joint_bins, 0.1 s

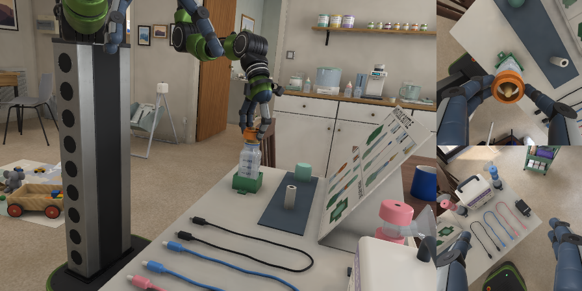R joints 39 14 109 44 -97 86, 550 -492 379, 43 -25 -87, -50 -87 0, 126, tips 0 -75 146, 12 74 147, -12 74 147. L joints -29 10 83 8 -55 167, 522 -37 168, -2 1 -100, 78 -63 -2, 45, tips 0 31 145, 12 -31 146, -12 -32 147. Torso joints 817. Camera 805 -854 369, -41 87 -28, 89 45 7

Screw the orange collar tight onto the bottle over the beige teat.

128 128 128 128 128 128 255 128 128 128 128 128 128 128 128 128 131 130 125 147 123 98 62 128 128 128 128 128 128 128 128 128 128
